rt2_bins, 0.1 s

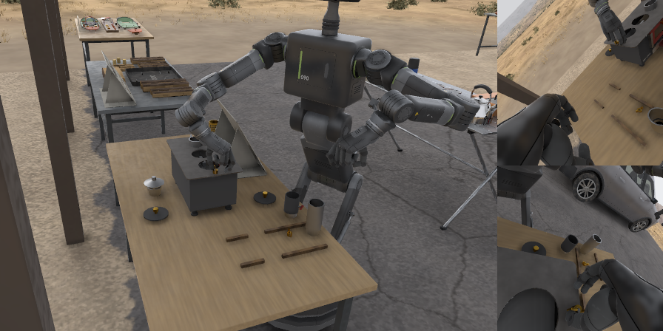R 494 -105 205, 0 0 -100, -50 87 0, 36, tips 16 20 125, 23 71 126, 6 71 125, -10 41 66, -21 39 59. L 449 340 341, 0 -1 -100, -70 71 0, 24, tips 17 -20 107, 16 -73 108, 6 -43 75, -10 -40 66, -22 -39 60. Base. Camera 1483 756 883, -72 -53 -45, -61 79 4

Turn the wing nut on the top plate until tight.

0 125 130 128 128 128 128 200 128 128 128 128 128 128 128 128 128 128 128 128 128 128 128 128 128 128 128 128 128 192 128 128 128 128 128 128 128 128 128 128 128 128 128 128 128 128 128 128
